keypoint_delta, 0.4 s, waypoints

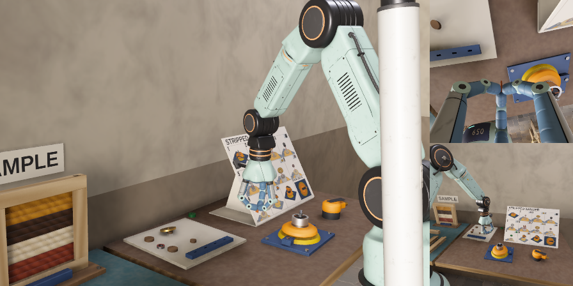R 136 409 1204, 3 100 5, 98 -4 20, 1, tips 0 -9 133, 8 5 133, -7 4 132. Base. Camera 1365, 1 18 98, 100 -3 0

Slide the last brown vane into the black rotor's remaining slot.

R548500514511499518498500492t500503498i497495497m502499499 B500500500
